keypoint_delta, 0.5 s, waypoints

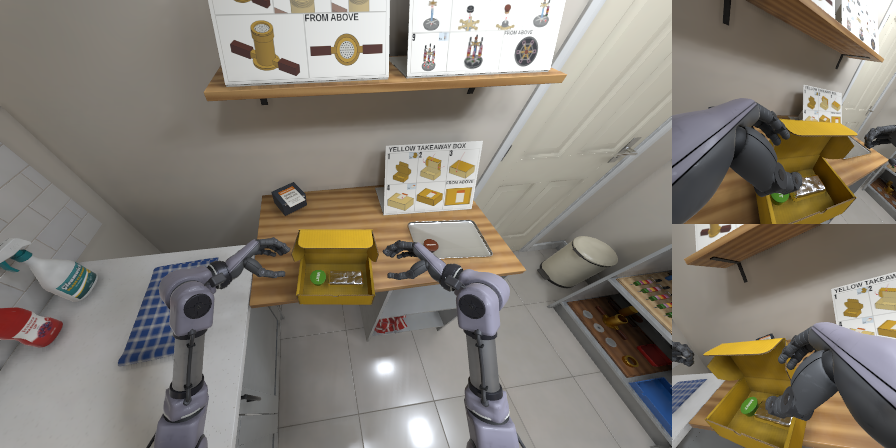R 149 539 311, -82 57 8, -2 -16 99, 50, tips 15 15 124, 23 79 125, 5 79 126, -14 80 121, -35 80 109. L -143 522 308, 82 57 7, -3 16 -99, 50, tips 15 -15 124, 23 -79 125, 5 -80 125, -14 -80 122, -35 -80 110. Base. Head 0 50. Camera 766, 0 77 64, 100 0 0

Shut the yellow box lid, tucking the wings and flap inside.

R459639387490495551507469544t500500500i500500500m500500500r500500500l500499500 L527630387509494554493470538t500500500i500499500m500500500r500499500l500500500 B500500500
